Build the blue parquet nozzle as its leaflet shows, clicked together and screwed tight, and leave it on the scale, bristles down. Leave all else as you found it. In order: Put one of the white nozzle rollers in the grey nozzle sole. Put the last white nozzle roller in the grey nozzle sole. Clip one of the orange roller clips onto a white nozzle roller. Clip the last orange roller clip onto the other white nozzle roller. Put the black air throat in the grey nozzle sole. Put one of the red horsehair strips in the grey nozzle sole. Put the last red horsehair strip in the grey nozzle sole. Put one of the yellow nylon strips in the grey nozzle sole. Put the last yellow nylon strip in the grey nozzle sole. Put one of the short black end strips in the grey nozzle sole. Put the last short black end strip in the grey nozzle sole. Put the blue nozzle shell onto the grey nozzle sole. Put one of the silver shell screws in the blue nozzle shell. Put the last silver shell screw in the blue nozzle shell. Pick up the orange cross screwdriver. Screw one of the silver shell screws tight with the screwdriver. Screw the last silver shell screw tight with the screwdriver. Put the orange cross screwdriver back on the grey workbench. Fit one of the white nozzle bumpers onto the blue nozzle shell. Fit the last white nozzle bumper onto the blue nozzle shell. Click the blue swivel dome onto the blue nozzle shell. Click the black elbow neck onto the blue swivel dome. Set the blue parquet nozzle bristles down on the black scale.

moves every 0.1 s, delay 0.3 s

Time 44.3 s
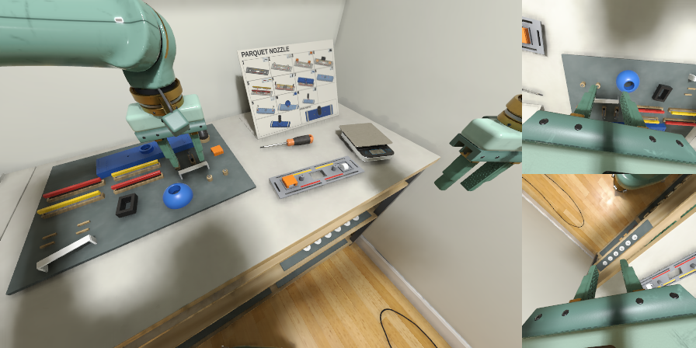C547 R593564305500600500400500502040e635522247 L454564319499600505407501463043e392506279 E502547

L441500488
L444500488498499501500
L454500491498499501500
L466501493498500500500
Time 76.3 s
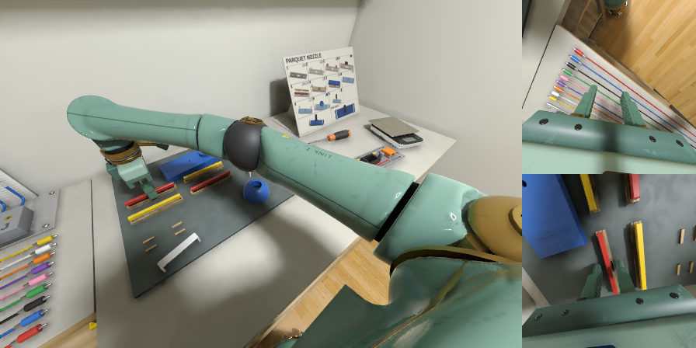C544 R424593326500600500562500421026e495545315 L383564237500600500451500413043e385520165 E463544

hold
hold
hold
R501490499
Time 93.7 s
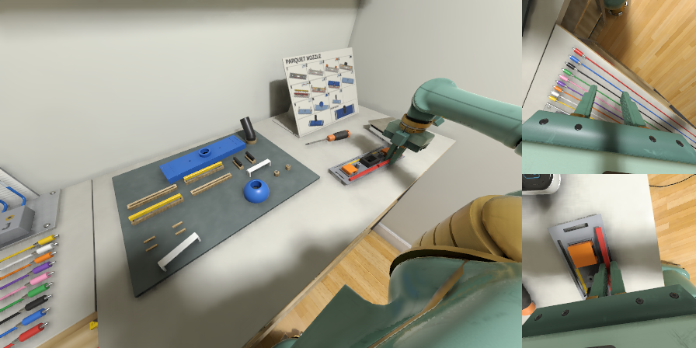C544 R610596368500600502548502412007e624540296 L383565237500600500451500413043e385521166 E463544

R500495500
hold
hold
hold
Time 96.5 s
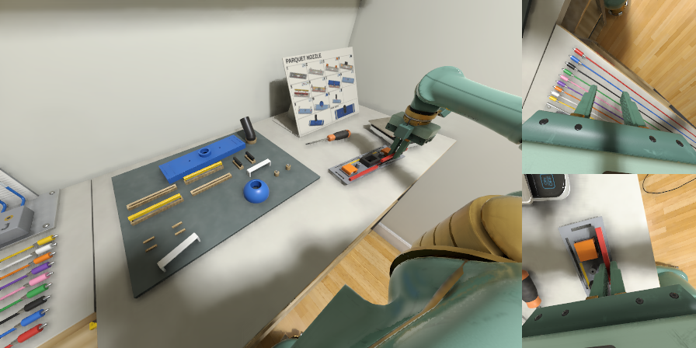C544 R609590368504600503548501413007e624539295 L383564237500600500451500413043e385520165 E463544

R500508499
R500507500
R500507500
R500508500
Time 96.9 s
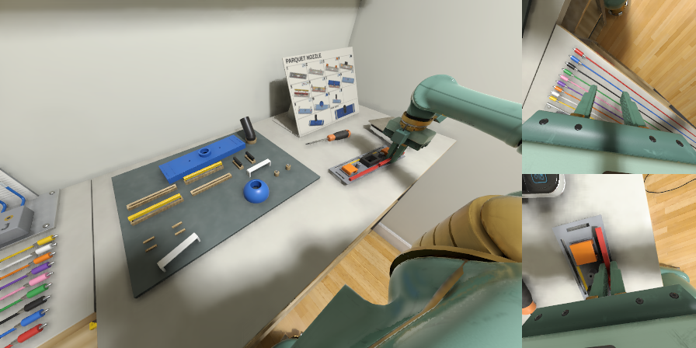C544 R610595368504600503548501412007e624539295 L383564237500600500451500413043e385520165 E463544

R500508500
R501507500
R501503500
R501498500
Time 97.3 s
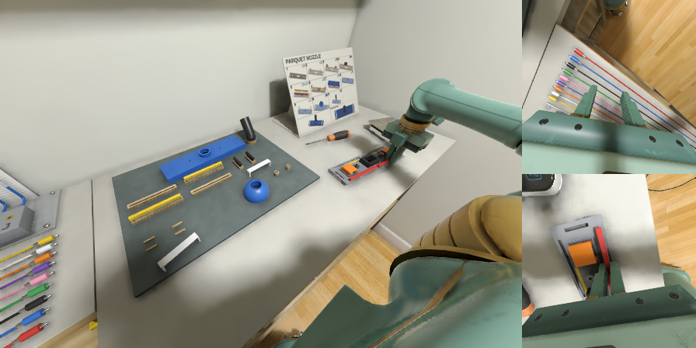C544 R610596368503600503548502412007e624540296 L383564237500600500451500413043e385521166 E463544

R500496500
R500496500
R500496499
hold
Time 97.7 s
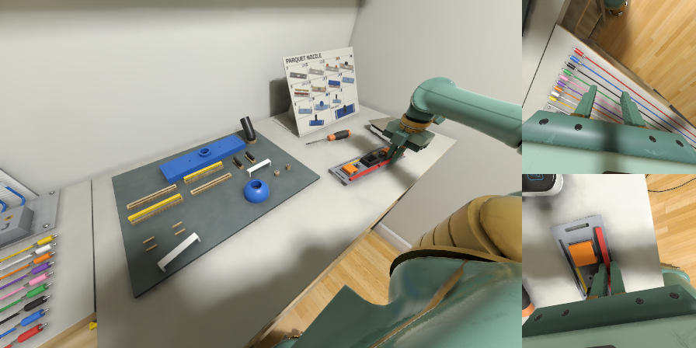C544 R610595368504600503548501412007e624539295 L383564237500600500451500413043e385520165 E463544

hold
hold
R500500500
hold
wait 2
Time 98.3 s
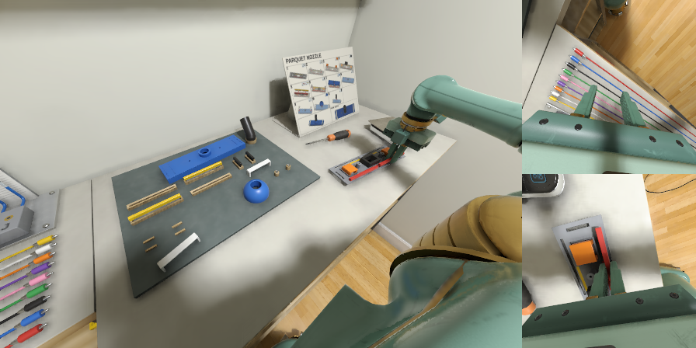C544 R609595368504600503548501412007e624539295 L383564237500600500451500413043e385520165 E463544

R500492500
R500483500e500502499
R500477499
R500476500
R501489500
R501503500500500499500
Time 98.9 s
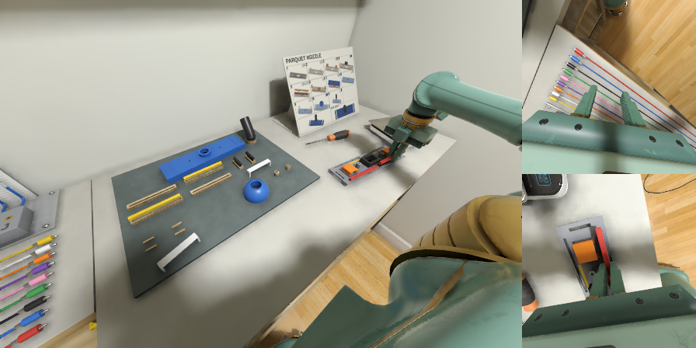C544 R609590368504600503548501413007e624539295 L383564237500600500451500413043e385520165 E463544

R500508500
R500506499
R500503499
hold
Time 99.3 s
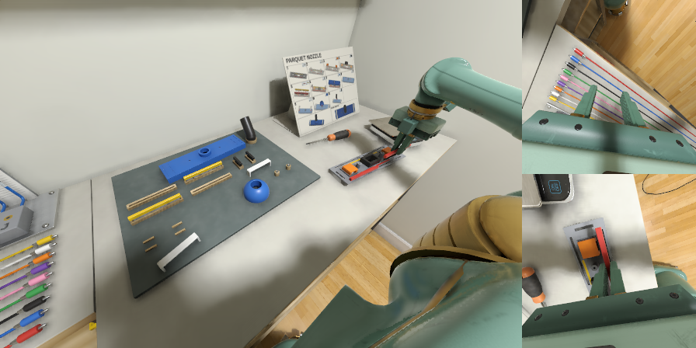C544 R610587368504600503549501413007e624538295 L383564237500600500451500413043e385520165 E463544

hold
hold
hold
R500501500
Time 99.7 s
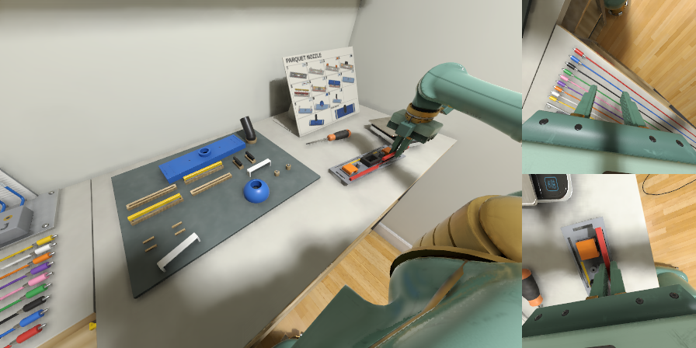C544 R610588368504600503548501413007e624538295 L383564237500600500451500413043e385520165 E463544

R500503500
R500505500
R500506500
R500507500
R500509499
R500510499
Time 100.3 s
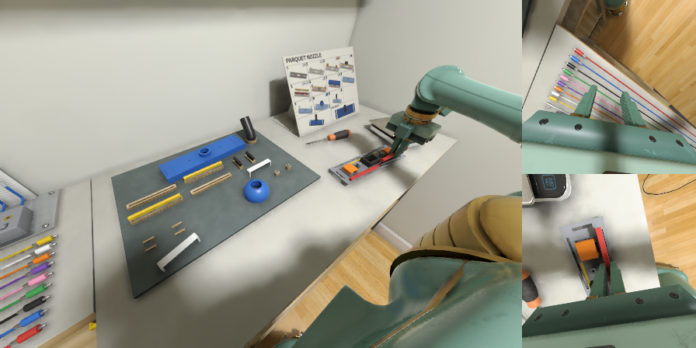C544 R610590368504600503548501413007e624539295 L383564237500600500451500413043e385520165 E463544

R501510499500500501500
R501508500
R500507500
R500507500
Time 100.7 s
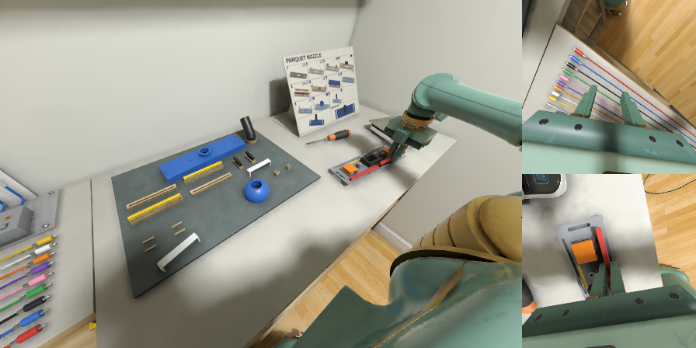C544 R610594368504600503549501413007e624539295 L383564237500600500451500413043e385520165 E463544

R500508500
R500509500
R500508500
R500503500
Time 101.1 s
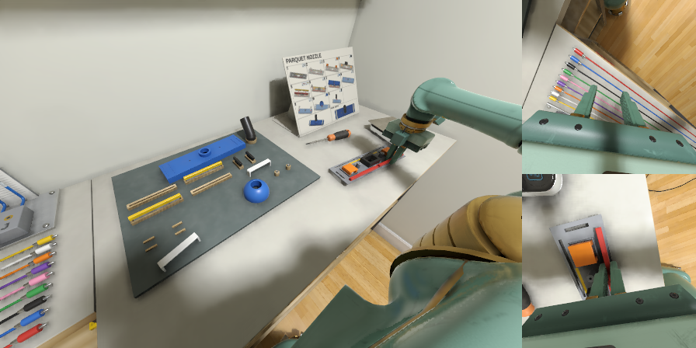C544 R610596368503600504548502413007e624539296 L383564237500600500451500413043e385520166 E463544

R500497500
R500495500
R500496499
hold
Re500503501
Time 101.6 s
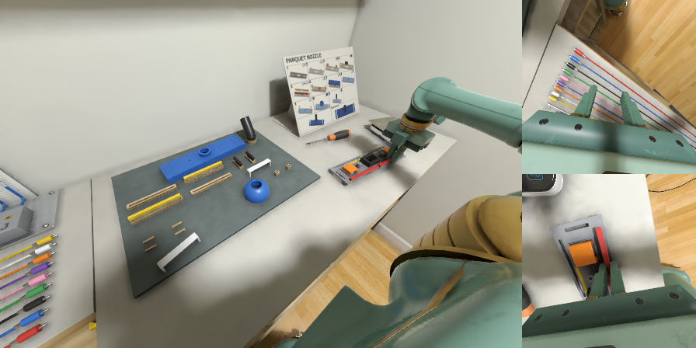C544 R610595368503600503548501413007e624539295 L383564236500600500451500413043e385520165 E463544

R501499500
hold
hold
hold
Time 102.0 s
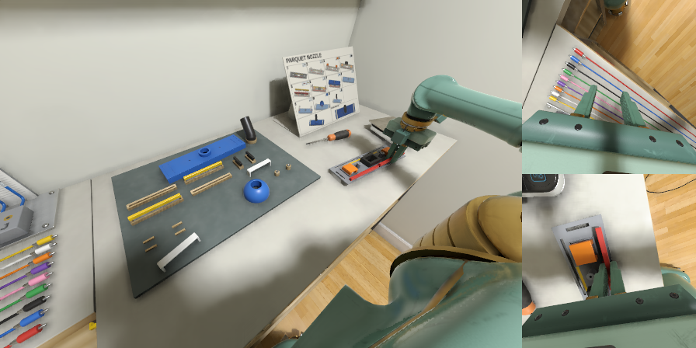C544 R609595368504600503549501413007e624540295 L383564237500600500451500413043e385520165 E463544

R500492500
R500483500
R500477499
R500477499499500499500
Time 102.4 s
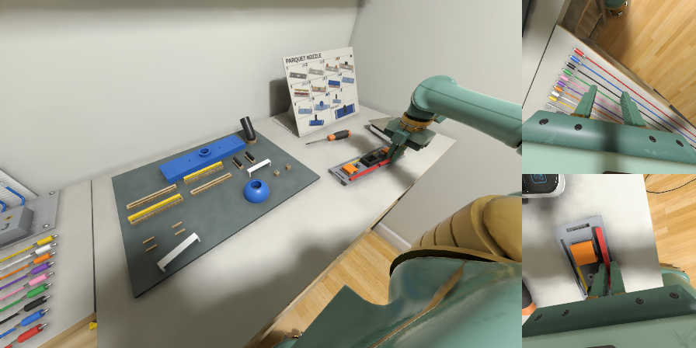C544 R610593368504600503548501412007e624540295 L383564237500600500451500413043e385520165 E463544

R500489500
R500502500500500499500
R500508500
R500506499
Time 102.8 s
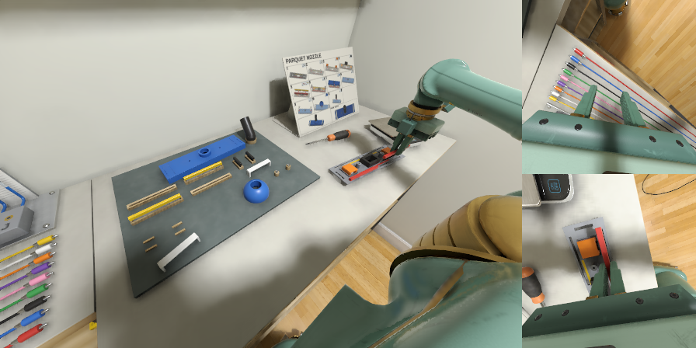C544 R610586368505600503548500412007e623538296 L383564237500600500451500413043e385520165 E463544

R500503500
hold
hold
hold
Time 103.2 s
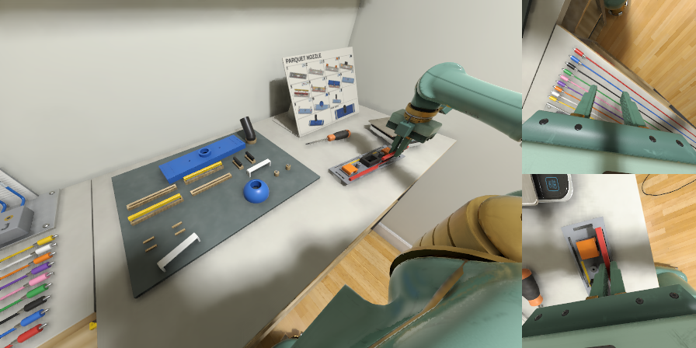C544 R609588368505600503548500413007e624538296 L383564237500600500451500413043e385520165 E463544

hold
R500501499500501501500
R501503499
R501505500
R500506500
R500508500
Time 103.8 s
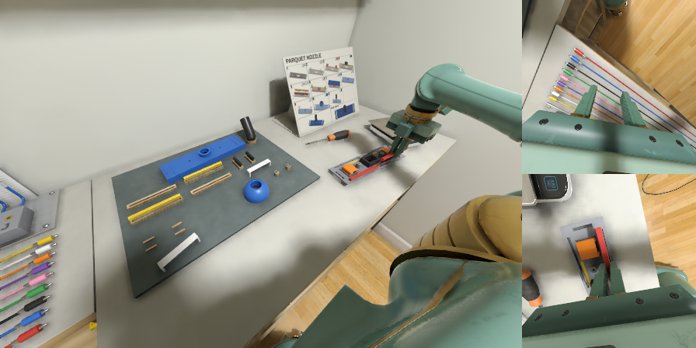C544 R610589368504600503548500412007e624538296 L383564237500600500451500413043e385520165 E463544

R500509500e500505500
R500510499
R500509499
R501506499
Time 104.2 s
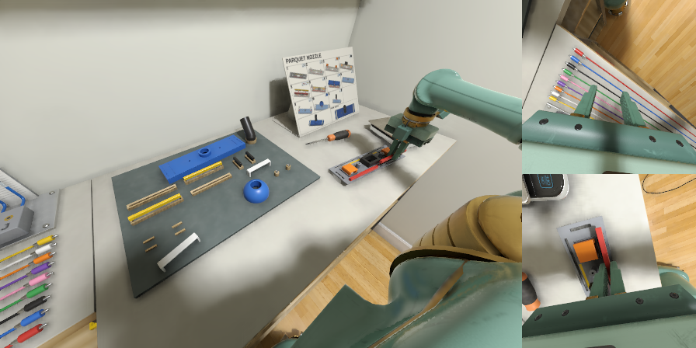C544 R610592368504600503548500412007e624539296 L383564237500600500451500413043e385520165 E463544

R501503500
R500501500
hold
hold
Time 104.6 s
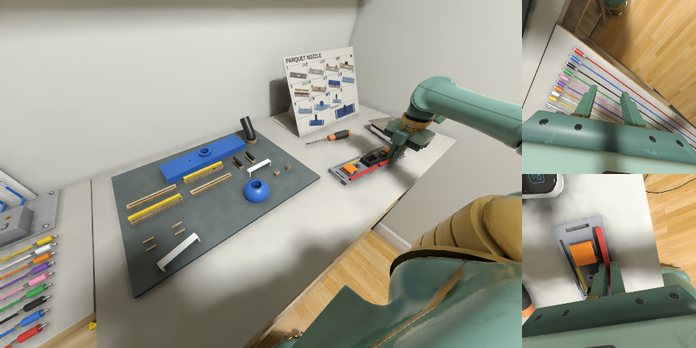C544 R610595368504600503548500412007e624540295 L383564237500600500451500413043e385520165 E463544

hold
R500500500500500500513
hold
hold
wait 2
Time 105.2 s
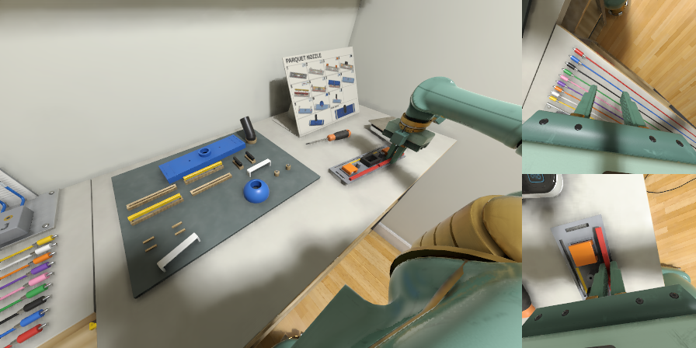C544 R610595368504600503548500412020e624540296 L383564237500600500451500413043e385520165 E463544

hold
R500499499499500502500
R500499499498499504500
R500499500498499504500
R500499500499500503500
hold
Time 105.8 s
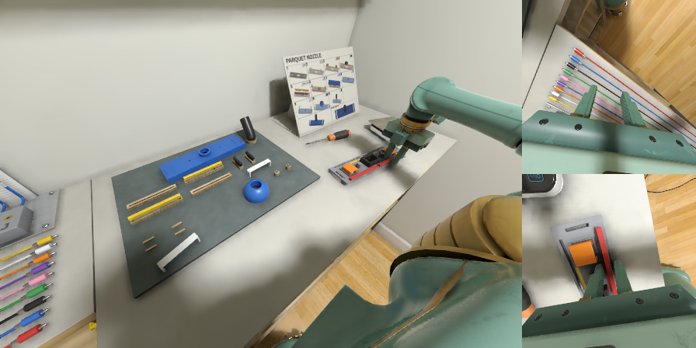C544 R610595368502600502548500412020e623540296 L383564237500600500451500413043e385520165 E463544

hold
hold
R500500500500500500480
hold
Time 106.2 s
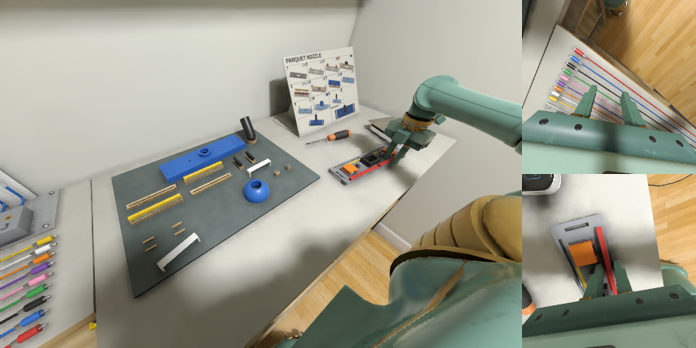C544 R610595368499600500548501412020e623540296 L383564237500600500451500413043e385520165 E463544

hold
hold
hold
hold
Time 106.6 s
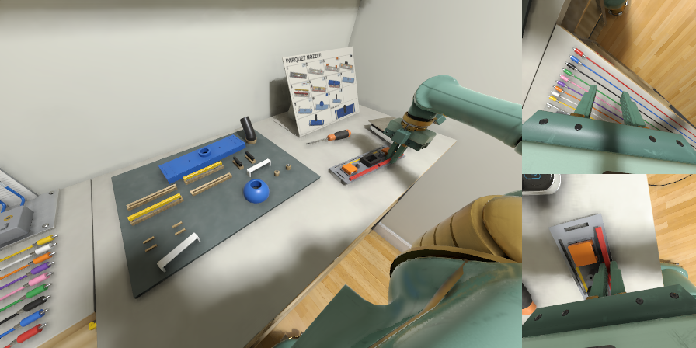C544 R609595368499600500548501412007e623540296 L383564237500600500451500413043e385520165 E463544

R500501499
R500503499
R500506499
R500508500
R500509500
R500508500
R500503499
R500498499
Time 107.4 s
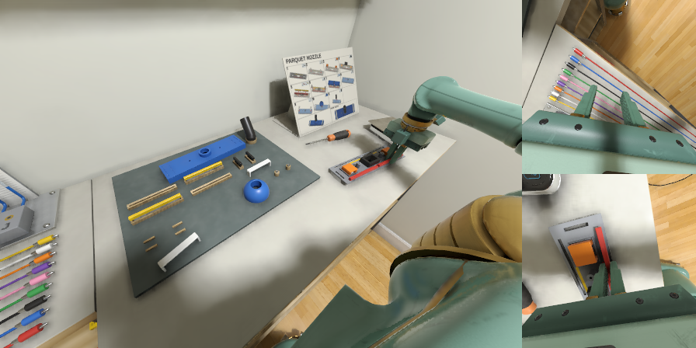C544 R610596368499600501548502412007e623540297 L383564237500600500451500413043e385520166 E463544

R500496500
R500495500
R500496499
hold
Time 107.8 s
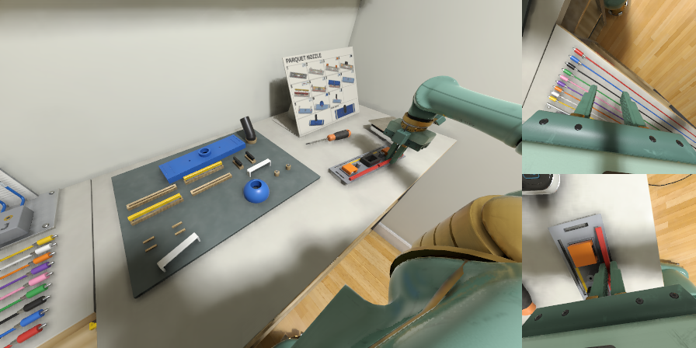C544 R609595368499600500548501412007e623539296 L383564237500600500451500413043e385520165 E463544

hold
hold
R500499500
hold
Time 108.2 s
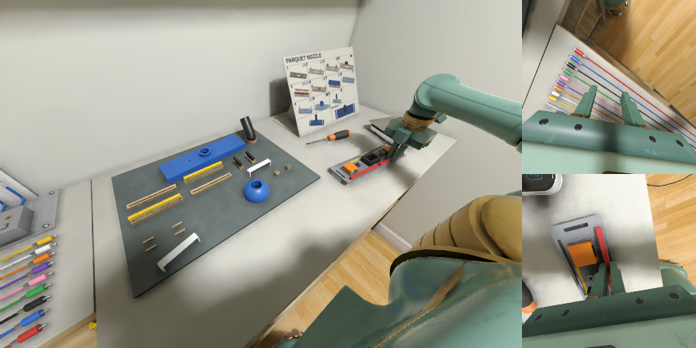C544 R609594368499600500548501412007e623539296 L383564237500600500451500413043e385520165 E463544

hold
hold
R500501499
R500503499
hold
R500501500
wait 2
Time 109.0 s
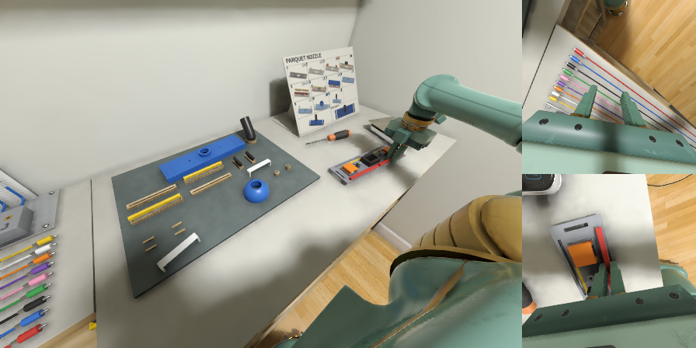C544 R609595368499600500548501412007e623539296 L383564237500600500451500413043e385520165 E463544

hold
R500500499500500500513
hold
hold
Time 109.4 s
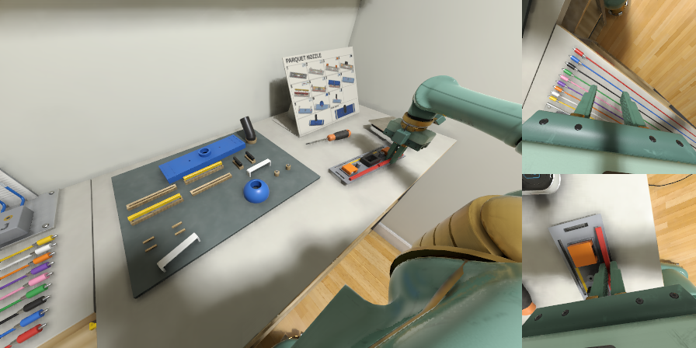C544 R609595368499600500548501412007e623539296 L383564237500600500451500413043e385520165 E463544

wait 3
R501488500500500500506
R498475500
R486466496
R470465492500499500500e499497502
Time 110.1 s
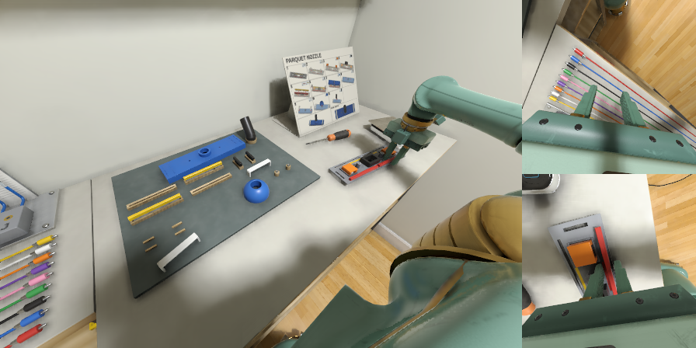C544 R609595368499600500548501412024e623539296 L383564237500600500451500413043e385520165 E463544

R456473488e498498504
R447483486500499500500e497496506
R443491484499499500500e495496510
R441495483499498500500e493499514
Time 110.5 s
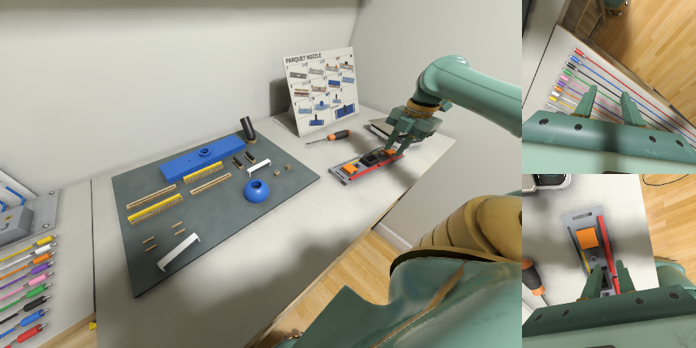C544 R601581365499600501549501413026e623537297 L383564237500600500451500413043e385520165 E463544

R440498483
R440499483500498501500
R441500483
R440500483499498501500
